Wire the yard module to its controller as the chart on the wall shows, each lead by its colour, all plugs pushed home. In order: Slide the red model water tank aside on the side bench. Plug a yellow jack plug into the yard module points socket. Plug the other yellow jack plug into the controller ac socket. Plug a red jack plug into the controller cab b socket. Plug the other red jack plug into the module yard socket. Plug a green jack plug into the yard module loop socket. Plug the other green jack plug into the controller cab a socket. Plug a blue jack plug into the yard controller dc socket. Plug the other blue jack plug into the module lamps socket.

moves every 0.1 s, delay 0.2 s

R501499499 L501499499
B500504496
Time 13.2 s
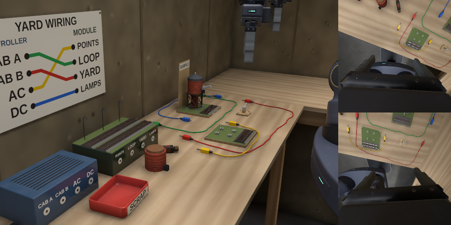C519 R591530556500600500517500598110e657477515 L555540481500600500517500598110e597479415

B501515485
B502530471
B503545457
B504554448
B505559443
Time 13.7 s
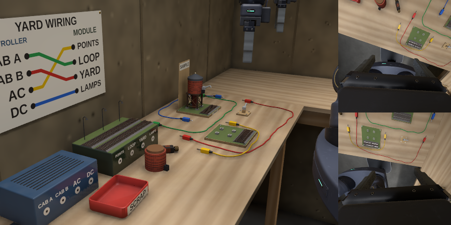C519 R594531551500600500523500597110e658477509 L555540479500600500523500597110e594479411

B506557445
B505553448
B504546455
B502533467
B501519481
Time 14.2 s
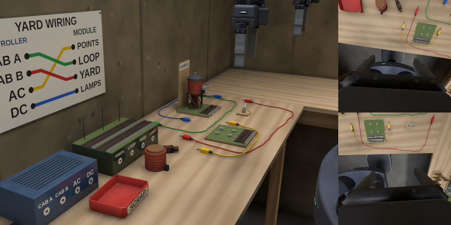C519 R604530531500600500542500591110e659477478 L551540467500600500542500591110e576479395

hold
hold
L502500501
hold
hold
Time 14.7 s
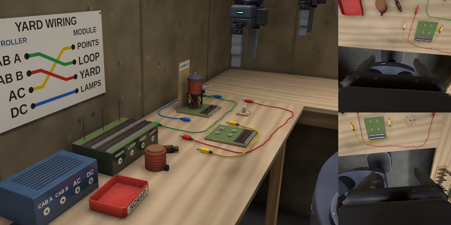C519 R606531527500600500546500589110e658477468 L550540466500600500546500589110e570479390

hold
hold
hold
R495502496 L497502497
R488505491500500501497 L492504494500500501495
R476510485501500501500 L485508490501499501500
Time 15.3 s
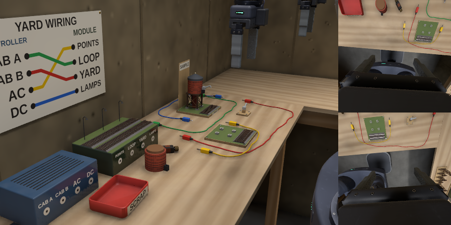C519 R606530526500600500546500589110e658477468 L550540466500600500546500589110e570479390

R467514480501500501500 L479512486501499502490
R461517476501500502500 L475515483501499502500
R458518474501500503496 L473516483501498502486
R457519474 L473516483501498503500
R456520474501500502497 L473516483501499503495
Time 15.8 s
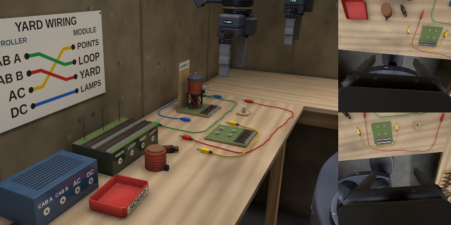C519 R592537518499600501546500589107e657477474 L541545460498600501545500589101e569479387

R457519475501500503500 L473516483501499503500
R457517475 L473516483501499502496
R457518474500500503500 L473516483501499502500
R456519474501500503496 L473516483501499503495
R457519473 L474515482502498503500
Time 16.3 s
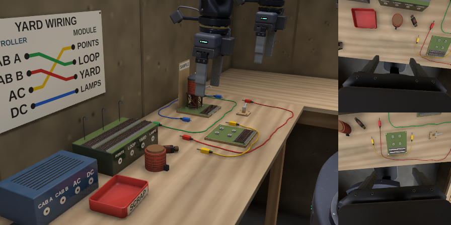C519 R569547505495600503546500589100e650485508 L526554452494600503543500590087e566480383

R457519473501500502497 L474515482502498502496
R456520473501500503500 L472516482501499502500
R457519475501500503500e449518502 L473516483501499503495
R457518475501500503500e449519497 L473516483501499503500
R458518476501500503496e451519492 L473516483501499503496
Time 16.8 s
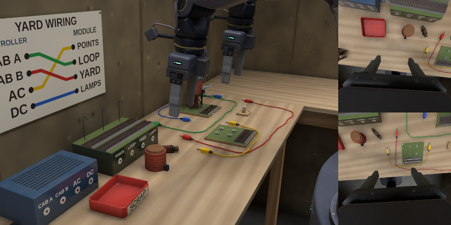C519 R545558492492600505546500589093e621496521 L511563443490599505541500591078e563481381

R456519475 L472516483501498503500
R457519475501500502497 L473516483501498502496
R457519475501500503500 L473516483501499502500
R458519476501500503500 L474517484501499503496
R461521479e463523478 L477519485501499503500
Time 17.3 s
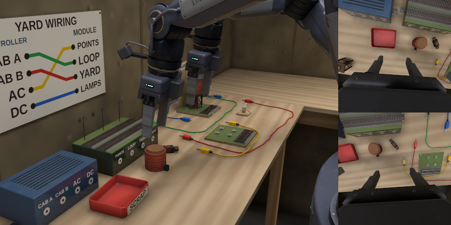C519 R522568478489599506546500589086e595506515 L496572434485599506538500592065e558484381

R465525483501500502500e467525481 L479523487501499502500
R474529490 L485527491500499502500
R482530495500500502497 L492530495
R490525499 L498526498
R496518501 L500518499
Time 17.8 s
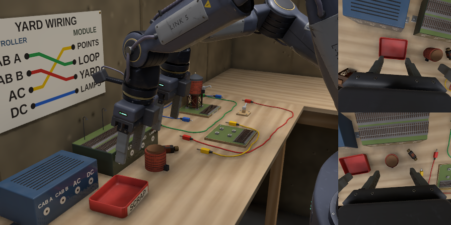C519 R502581467486599508546499589086e577517504 L483584427481598507537500593061e550488383

R500509502 L501508500
R501502501
hold
hold
hold
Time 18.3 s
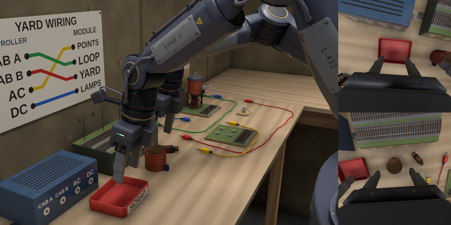C519 R499590467485598508546500589083e574521504 L483593426481598507537500593061e546490385

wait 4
R502498500 L502498500
hold
R502499500
hold
hold
R501503500 L502505500
R500508500 L502511499
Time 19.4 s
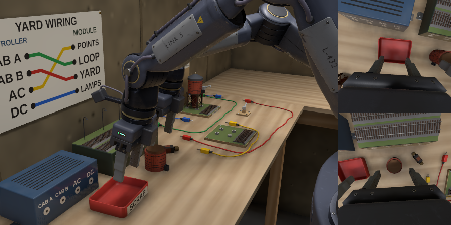C519 R499589467485598508546500589083e574521504 L483593426481598507536500593061e547490385

R499514501 L503519499
R498519501 L503525499
R498523502e494515502 L503524499
R498523502 L503519499
R498519502 L503514500
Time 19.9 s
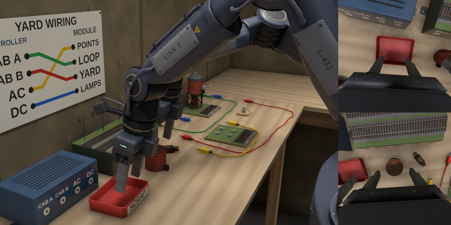C519 R498595467485599508546500589083e573523504 L484600426481598507536500593061e544492387

R499512501 L503509500
R500507500 L502505500
R501502500
hold
R501499500500500500469
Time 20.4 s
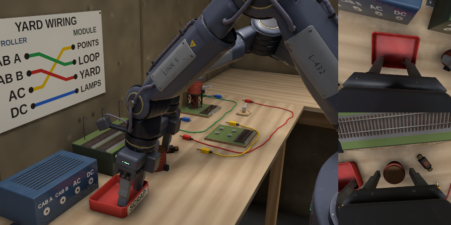C519 R497604468485599508546500589083e571528504 L484608426481598507536500593061e541495389

R501499500
hold
hold
hold
hold
hold
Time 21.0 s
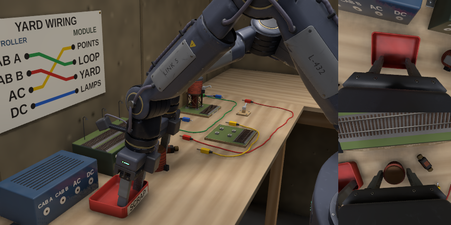C519 R497604468485599508546500589059e571528504 L484608426481598507536500593061e541495389

hold
R501499500500500500496
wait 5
R503495500 L505499498
R506492500 L509499496
R511494500 L511499495
R515497500 L512499495
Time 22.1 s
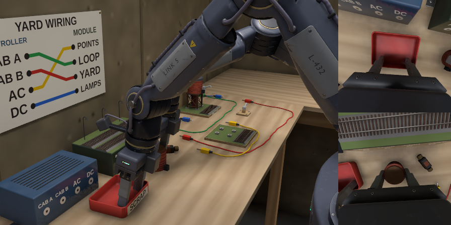C519 R497604468485599508546500589055e571528504 L485608426481598507536500593061e542495389

R517499501 L512499495
R517500501 L512499495
R512503501 L510500496
R506506500 L507499497
Re498505502
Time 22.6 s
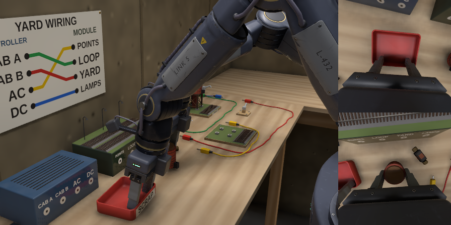C519 R504602468485599508546500589055e575524507 L490607423480598507536500593061e545492387

R502501500
hold
hold
R501499500500500500518 L499499500
L498499501
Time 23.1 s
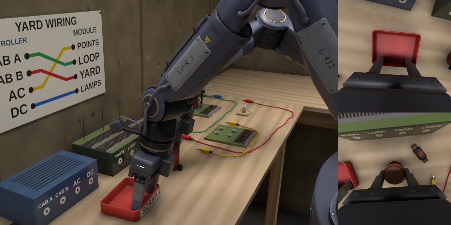C519 R506604468485599508546500589055e575524509 L492607422481598507536500593061e545491387

R501494499 L498495501
R503488499 L499489501
R504479498 L500481501
R506472498 L501474503500500500493
R508469501 L504467506
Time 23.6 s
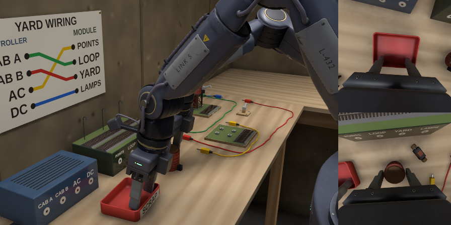C519 R506602468485599508546500589069e576523508 L491606422481598507536500593061e546491386

R510469504e512487505 L507462509500500500486
R510472507e511490507 L510463511
R509477507 L511467512500500500484
R506483506 L509475509
R504490503 L506485505
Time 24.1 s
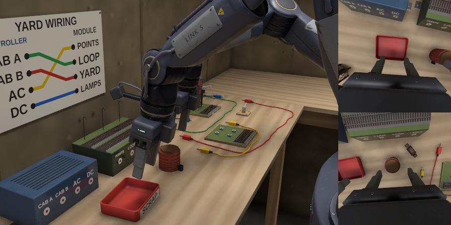C519 R510587469485599508546500589073e581516510 L493589426481598507536500593048e554485382

R502495501 L503493502
hold
hold
hold
R506499505500500501500 L504500504
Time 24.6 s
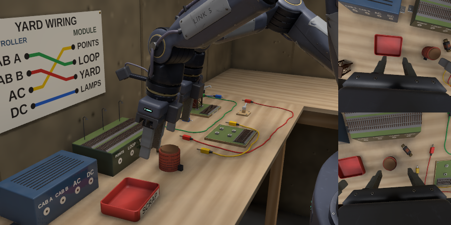C519 R511582471485599508546500589073e584513511 L495581429481598507536500593045e558483380

R511499511500500501493 L509500509501501501497
R520499522501500502500 L516499518
R527500531501500502487e530491523 L521499525501501502500
R532500538501500502500e537490525 L525500531500502502500
R534500540501500502494e542489524 L527500533501502502500
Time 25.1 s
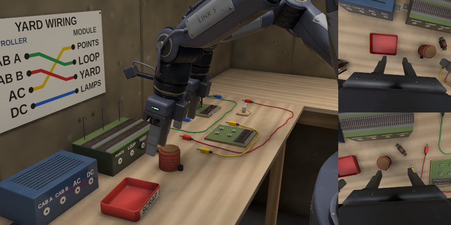C519 R517582477483598509546500589066e589511515 L500581434480598508537500593045e559483381

R534499540502500503500e544488519 L527500532501502502496
R535500540502501503494e546488516 L527500532501501502494
R535500540501500502500 L528500532501501502500
R535500541501500502494 L528500533501502502500
R533499540502500502500 L526500531501502502500
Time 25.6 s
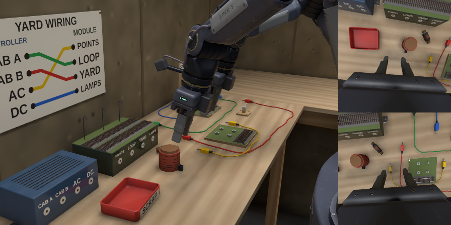C519 R534582499478597511546500589048e612504526 L513582451476597510540500592036e562482389

R533499539502500502495e544489499 L526500531501502502496
R534500540501500502500e545490496 L527500532502502502500
R534500539501500502494e541490492 L526500532502502502500
R534499540502501503500e540489488 L527500532501502502500
R532501538502501503495 L526501531501502502496
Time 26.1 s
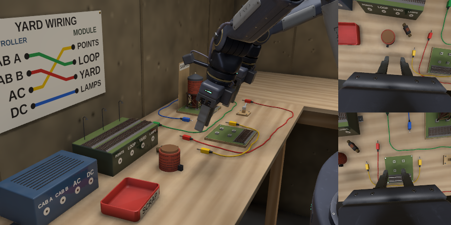C519 R552583521474596513546500589032e637498526 L527582469473595513543500590032e567482399

R529507537501500502500 L522508530501502502500
R523514535501500502500 L516515528502501502500
R511523526 L507524521
R501528515 L498528513
R495525507 L494525506500501500500
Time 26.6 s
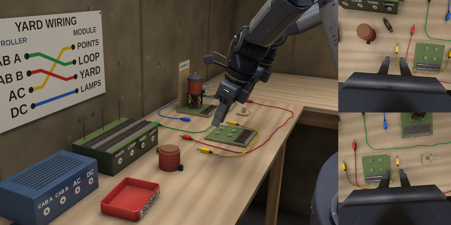C519 R567587541470594515546500589026e653494522 L539587485470594515545500589028e572485413

R495516503e493513514 L495517502
R498507500 L498507499
L500502499
R501499498
hold
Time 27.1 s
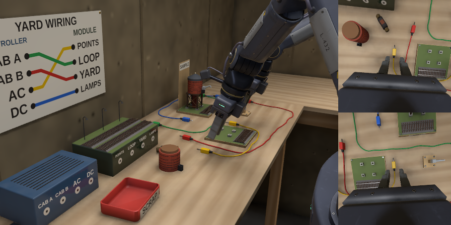C519 R565597544470594516547500588026e650501529 L536596488470594515546500589028e571490422

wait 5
R500499498 L500499497
R499499497
hold
L500500499
R501499499
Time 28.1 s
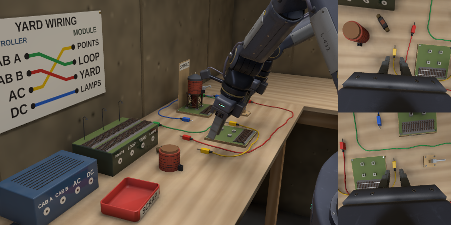C519 R565597543470594516547500589026e650501529 L536596488470594515546500589028e571490421

L500500499
R499504500 L499504499
R497510500 L497510500
R494516501 L494517502500499500500
R493520502 L492520503
R493519502 L493519502
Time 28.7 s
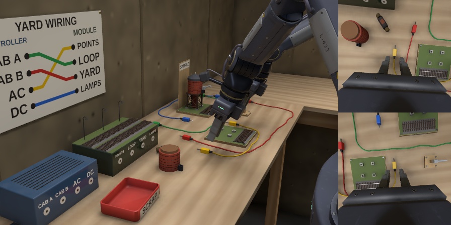C519 R564599544470594516547500588026e648502531 L536599488470594515546500589028e570491423

R495515501 L495516501
R496511500 L497512500
R497509500 L498509500
L499505500
R500501499
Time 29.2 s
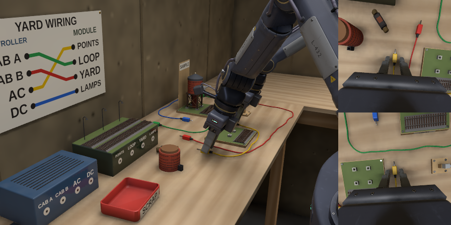C519 R561608545470594515547500588026e643508536 L532608490470594515545500589028e568496429

hold
R501499499501500500474 L500499499501500500472
Re502503502 L500499499
hold
hold
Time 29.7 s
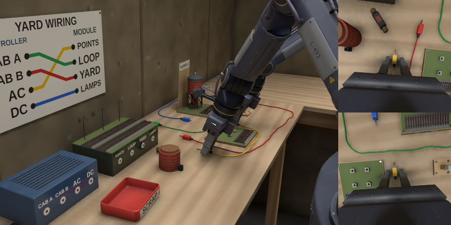C519 R561610545470594516547500588026e642509537 L532610490470594515545500589028e568497430

hold
hold
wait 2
R502492497 L503492497
R504483496 L505483496
R506469496 L507470496
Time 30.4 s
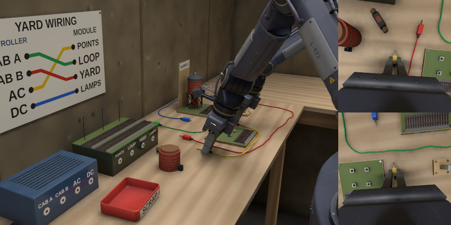C519 R561610545470594516547500588012e642509537 L532610490470594516545500589012e568497430

R506459496 L506459495
R503450496e517479479 L503450496
R498446495 L498446494
R489452485 L489452485
R479460474 L479461474
